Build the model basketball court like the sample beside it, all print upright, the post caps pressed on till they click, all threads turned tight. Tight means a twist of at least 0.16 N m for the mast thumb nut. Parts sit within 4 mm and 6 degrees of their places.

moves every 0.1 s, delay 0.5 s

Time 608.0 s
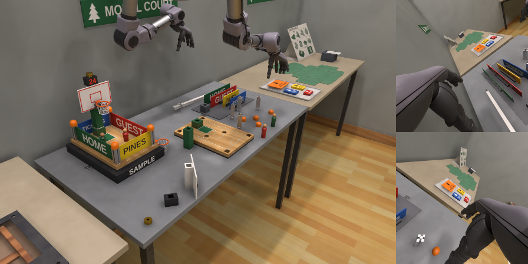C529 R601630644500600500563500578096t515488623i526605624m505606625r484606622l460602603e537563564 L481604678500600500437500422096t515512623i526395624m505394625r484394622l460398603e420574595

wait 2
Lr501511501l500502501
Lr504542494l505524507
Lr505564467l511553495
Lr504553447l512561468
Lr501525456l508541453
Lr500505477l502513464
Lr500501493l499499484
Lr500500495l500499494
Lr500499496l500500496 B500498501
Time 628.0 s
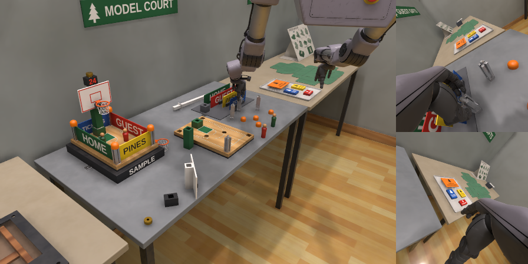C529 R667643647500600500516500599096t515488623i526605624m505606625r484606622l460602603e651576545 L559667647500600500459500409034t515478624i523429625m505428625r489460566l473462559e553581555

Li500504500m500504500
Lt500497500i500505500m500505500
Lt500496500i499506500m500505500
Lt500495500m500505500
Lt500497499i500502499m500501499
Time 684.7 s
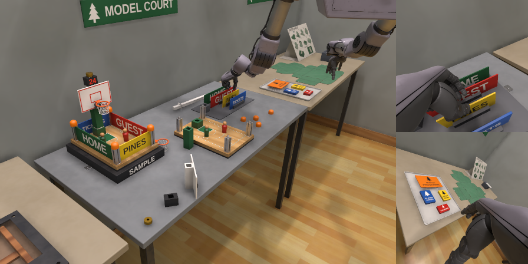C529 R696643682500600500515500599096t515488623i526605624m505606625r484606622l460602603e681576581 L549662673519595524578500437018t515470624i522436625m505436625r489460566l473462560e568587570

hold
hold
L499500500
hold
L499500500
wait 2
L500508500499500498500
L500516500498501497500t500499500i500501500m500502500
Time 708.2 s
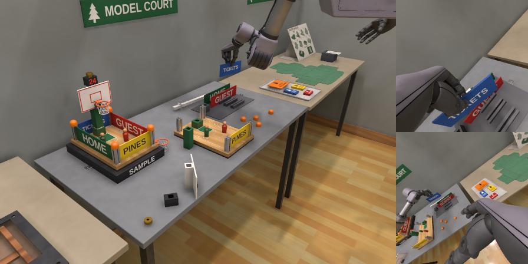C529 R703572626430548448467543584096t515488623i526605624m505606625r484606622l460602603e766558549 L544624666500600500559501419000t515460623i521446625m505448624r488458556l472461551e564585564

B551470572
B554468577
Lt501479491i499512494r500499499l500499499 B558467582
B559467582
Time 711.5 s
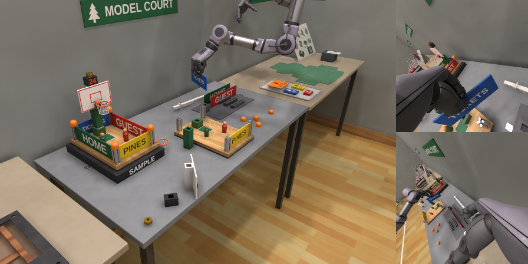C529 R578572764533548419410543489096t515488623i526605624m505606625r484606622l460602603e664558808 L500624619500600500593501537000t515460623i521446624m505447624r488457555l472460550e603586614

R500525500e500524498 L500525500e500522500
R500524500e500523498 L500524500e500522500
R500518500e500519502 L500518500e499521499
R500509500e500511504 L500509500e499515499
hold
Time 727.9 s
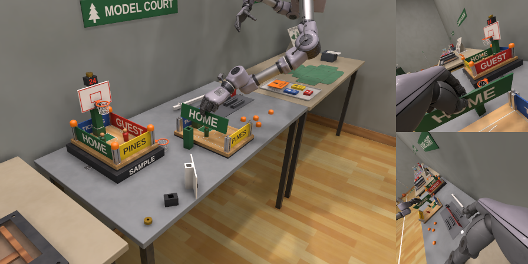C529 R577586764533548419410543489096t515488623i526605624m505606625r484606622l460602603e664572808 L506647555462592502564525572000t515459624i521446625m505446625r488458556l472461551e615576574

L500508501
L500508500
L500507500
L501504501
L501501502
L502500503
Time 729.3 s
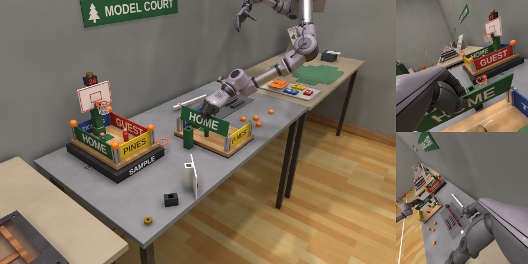C529 R578586764533548419410543489096t515488623i526605624m505606625r484606622l460602603e664572808 L507651557463593503562522575000t515459624i521446625m505446625r488458556l472461551e615580577

hold
hold
L499504499501500499500
L499509498503500497500
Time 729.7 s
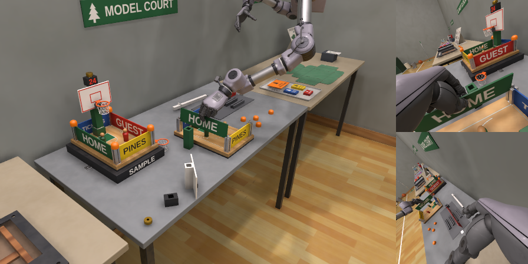C529 R577586764533548419410543489096t515488623i526605624m505606625r484606622l460602603e664572808 L505653555468594510563513576000t515459624i521446625m505446625r488458556l472461551e612579577

L498518499504500497500
L498525498503500498500
L499528499
L500524500
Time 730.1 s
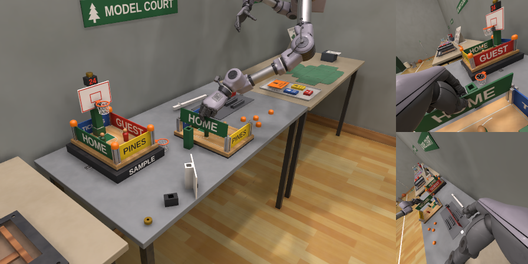C529 R577586764533548419410543489096t515488623i526605624m505606625r484606622l460602603e664572808 L506653555468594510563513576000t515459624i521446625m505446625r488458556l472461551e612579577

L500517500
L500510500
hold
L500501500
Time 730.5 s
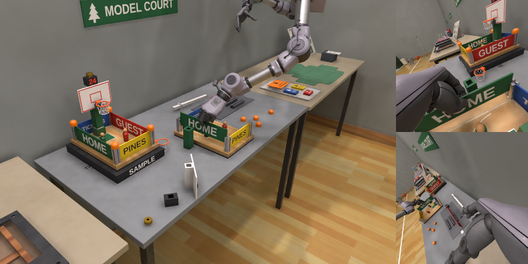C529 R577586764533548419410543489096t515488623i526605624m505606625r484606622l460602603e664572808 L505660555472595515564507577000t515459624i521446625m505446625r488458556l472461551e608583581

hold
hold
Lt502488495i499507497m500506497
L501500500t500499500i500501500m500501500
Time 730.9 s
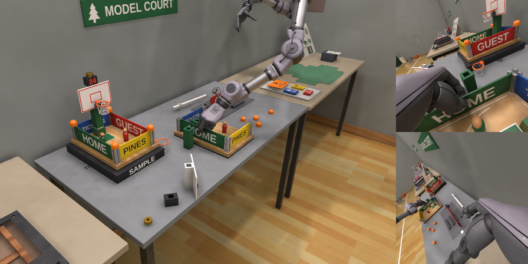C529 R577586764533548419410543489096t515488623i526605624m505606625r484606622l460602603e664572808 L505667555472595515564507577000t515459624i521446625m505446625r488458556l472461551e604587587

Lt500501500i500499500m500499500
L500500500
Lt500500499i500499500m500499500
L500498500t500501500i500499500m500499500
L500491500t500505500i500495500m500495500r500500501
L500481501t500502500i500498499m500498499r500501503l500501502
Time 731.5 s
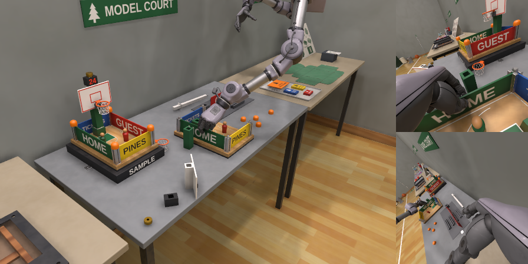C529 R577586764533548419410543489096t515488623i526605624m505606625r484606622l460602603e664572808 L505667555472595515564507577000t515460624i521445625m505446625r488458556l472461551e604587587

L502468505500502499500t500504500i500496500m500496500r500501504l500501503
L504460514500505499500t500506500i500495500m500495500r500501505l500501505
L508469530501511499500r500501506l500501505
L513483546501517499500r500501505l500501504
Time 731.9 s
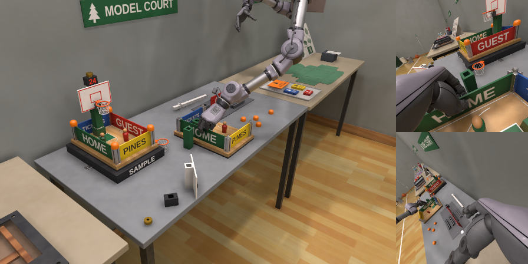C529 R577586764533548419410543489096t515488623i526605624m505606625r484606622l460602603e664572808 L505667555472595515564507577003t515462624i521443626m505444625r488458556l472461551e604587587

L516495553501519499500r500501504l500500503
L515500554501520499500r500500502l500500502
L515502555500520499500
L515502556500520499500r500500501
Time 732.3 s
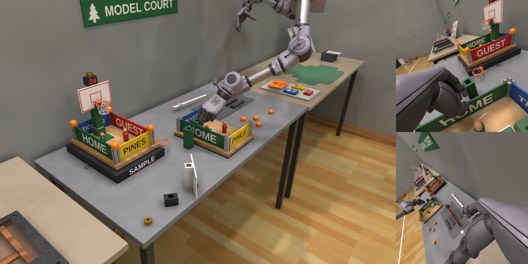C529 R577586764533548419410543489096t515488623i526605624m505606625r484606622l460602603e664572808 L506655557473595515566507575012t515466624i522439625m505439625r488459560l473462554e610580578

L515502554501520499500
L514502554501520499500
L515502554501520499500
L515501555501520499500
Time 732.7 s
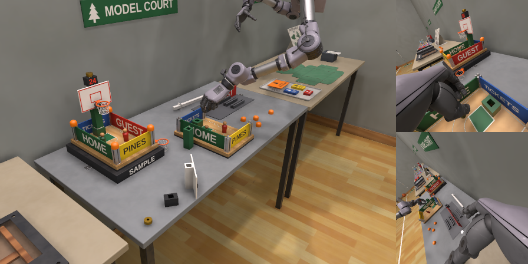C529 R578586764533548419410543489096t515488623i526605624m505606625r484606622l460602603e664572808 L511651578479595522583505556019t515470624i522436625m505436625r489460565l473462559e618577575

L515501555501520499500
L514502555500520499500
L514502555500520499500
L514502556501521499500
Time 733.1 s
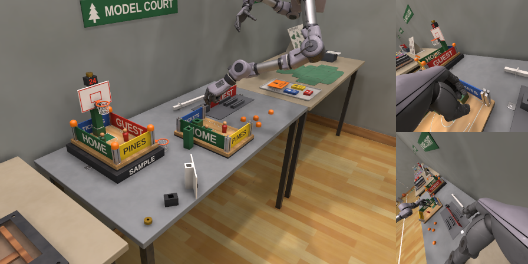C529 R577586764533548419410543489096t515488623i526605624m505606625r484606622l460602603e664572808 L518652602488596527595504530019t515470624i522436625m505436625r489460566l473462559e624583581

L515502555501520499500
L515502556501520499500
L514501555501519498500
L514501555500520498500
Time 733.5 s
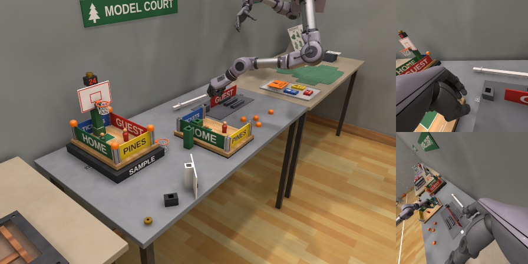C529 R577586764533548419410543489096t515488623i526605624m505606625r484606622l460602603e664572808 L524652625497596529600503502019t515470624i522436625m505436625r489460566l473462559e628590592

L514502555500520499500
L514504553500519499500
L512512544501516499500
L509521534501512499500
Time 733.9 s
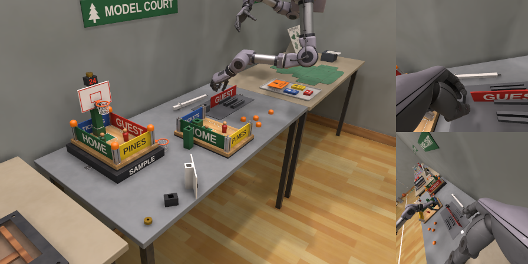C529 R578586764533548419410543489096t515488623i526605624m505606625r484606622l460602603e664572808 L531653648506595529596502472019t515470624i522436625m505436625r489460566l473462559e629598609

L506524518500506499500
L502521507500502500500
L500512500
L499504499500500500500
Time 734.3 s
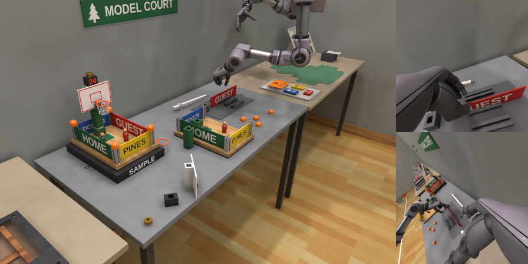C529 R578586764533548419410543489096t515488623i526605624m505606625r484606622l460602603e664572808 L537654672516595526584500446019t515470624i522436625m505436625r489460566l473462559e628603631

L500500500
hold
hold
hold
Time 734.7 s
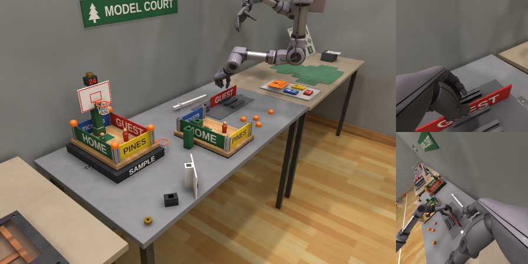C529 R577586764533548419410543489096t515488623i526605624m505606625r484606622l460602603e664572808 L539663681520595524578500437019t515470624i522436625m505436625r489460566l473462559e625603640

L500504500
L500509499
L500514499
L500516499t500499500i500502500m500501500
